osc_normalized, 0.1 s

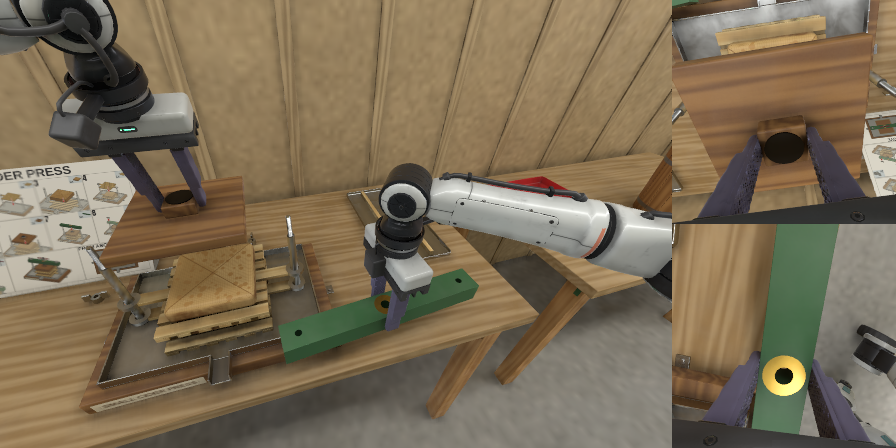R 462 -91 853, 0 0 -100, -94 -34 0, 50. L 529 254 1056, 30 9 -95, -28 96 0, 50. Base. Head 0 38. Camera 157 0 1297, 79 0 -62, 0 -100 0

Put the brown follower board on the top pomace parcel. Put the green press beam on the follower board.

[0.000, 0.000, 0.000, 0.000, 0.000, 0.000, 0.38, 0.002, -0.003, -0.128, 0.000, 0.000, 0.000, 0.37, 0.000, 0.000, 0.000, 0.000, 0.000]
